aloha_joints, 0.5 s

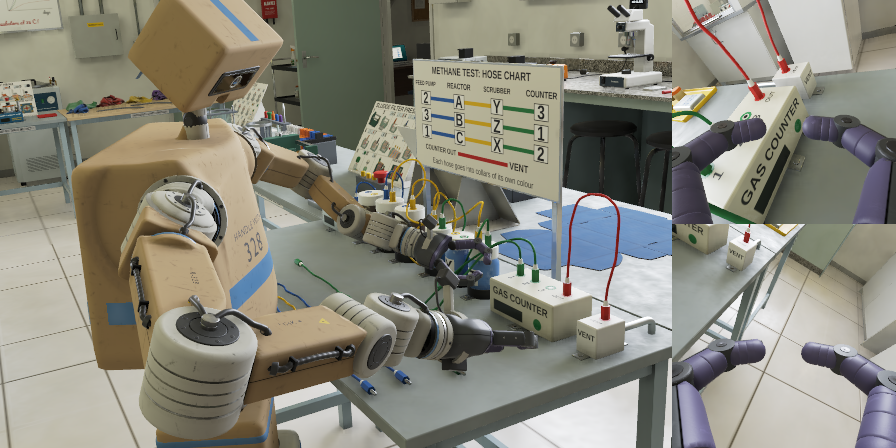R joints 60 77 -77 131 -9 -22 147, 464 -240 179, 76 52 -39, 64 -68 36, 26, tips 0 -22 130, 0 21 130. L joints 54 60 -89 114 20 -20 131, 515 198 127, 83 -51 -23, -56 -74 -36, 26, tips 0 22 130, 0 -21 131. Torso joints 443. Base. Camera 253 -1147 629, -2 96 -28, 100 0 -7
[0.939, 1.044, -1.557, 1.993, 0.348, -0.352, 2.282, 0.21, 0.000, 0.022, 0.130, 0.000, -0.021, 0.131, 1.050, 1.350, -1.341, 2.279, -0.155, -0.377, 2.569, 0.20, 0.000, -0.022, 0.130, 0.000, 0.021, 0.130, 0.443, 0.000, 0.000, 0.000]

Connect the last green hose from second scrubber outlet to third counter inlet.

[1.158, 1.239, -1.544, 2.043, -0.118, -0.059, 2.344, 0.21, 0.000, 0.023, 0.130, 0.000, -0.021, 0.131, 1.287, 1.313, -1.256, 2.171, -0.694, -0.046, 2.609, 0.20, 0.000, -0.022, 0.130, 0.000, 0.021, 0.130, 0.443, 0.000, 0.000, 0.000]
